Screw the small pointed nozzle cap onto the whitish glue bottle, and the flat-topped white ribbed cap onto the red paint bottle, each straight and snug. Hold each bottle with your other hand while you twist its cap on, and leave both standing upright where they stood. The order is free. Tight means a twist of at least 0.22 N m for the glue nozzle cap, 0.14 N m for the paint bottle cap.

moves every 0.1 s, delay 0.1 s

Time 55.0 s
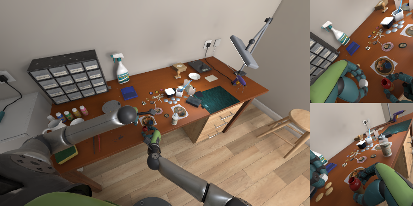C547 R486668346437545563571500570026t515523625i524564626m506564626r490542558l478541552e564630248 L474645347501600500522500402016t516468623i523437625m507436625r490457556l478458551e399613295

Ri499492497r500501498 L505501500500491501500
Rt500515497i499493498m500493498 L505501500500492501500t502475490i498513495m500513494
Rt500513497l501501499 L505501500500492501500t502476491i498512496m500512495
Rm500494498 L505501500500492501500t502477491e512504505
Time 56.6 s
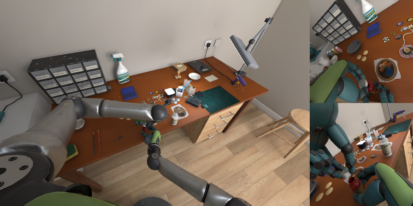C547 R486668346437545563571500570026t516523625i525564626m506564626r490543557l478542551e564630248 L486651347500600500576500435016t515468623i523437624m505437624r490457556l478458551e421593326

Rt500509499i499496499m500496499r500499503l501499503 Lt503472488
Rt499508499r500499503l500499503 L500501500i498514495
Rr500499503 L498505499503500500500
Rt499508499r500499503l500499502 L497510499505500499500
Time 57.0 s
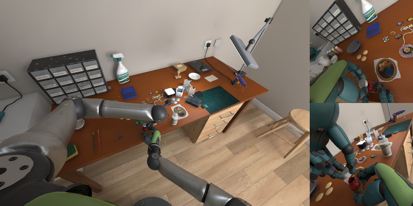C547 R486668346437545563571500570027t516522626i525564626m507564626r490541560l479540554e564630248 L486651347500600500576500435016t515468623i524437624m505437624r490457556l478458551e421593326

L498510500
Rt499507499r500500502l501500502 L499508500t503473489
L500506500
L500505500
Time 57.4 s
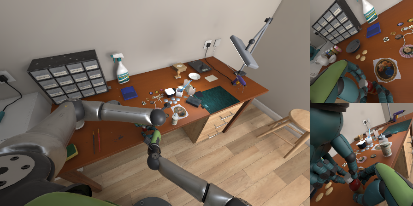C547 R486668346437545563571500570027t516522626i524564626m507564626r490540563l478539556e564630248 L485654347501600504576502436016t515468623i523437624m505437624r490457556l478458551e420595325

Rr500500501 L500505500t502474489i498513495m500513494
L500505500
Rm500497499l500500501 L500505500
Ri499497499 Lt502473488i498514495
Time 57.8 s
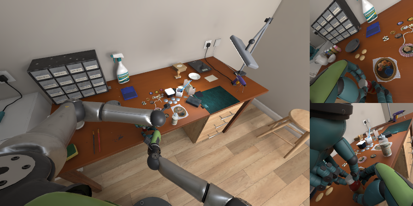C547 R486668346437545563571500570027t516522626i524564626m507564626r490541564l479540558e564630248 L485656347501600504576502436016t515468623i523437624m505437624r490457556l478458551e421595325

L500501500t503471488m500514494
hold
L500501500500502500500
L500501500500511500500
